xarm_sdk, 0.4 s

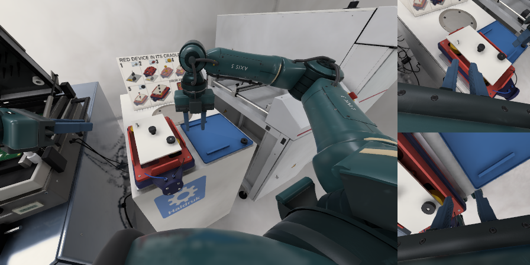R 428 -187 152, 0 0 -100, -35 -93 1, 40. L 468 102 227, 53 -65 -55, -77 -64 1, 20. Base. Head -27 40. Camera 105 -38 426, 68 -34 -65, -45 -89 0
right.set_servo_cartesian([428.1, -187.3, 151.5, 179.7, 0.1, -20.8])
right.set_gripper_position(311)
left.set_servo_cartesian([468.0, 101.6, 227.4, 178.9, -56.6, -49.4])
left.set_gripper_position(153)
base.move(0.0, 0.0, 0.0)
head.move(-26.8, 40.4)

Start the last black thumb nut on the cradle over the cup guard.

right.set_servo_cartesian([415.3, -277.5, 122.4, 180.0, 0.3, 16.5])
left.set_servo_cartesian([467.7, 101.5, 227.6, 179.0, -56.6, -49.4])
base.move(0.1, 0.0, 0.0)
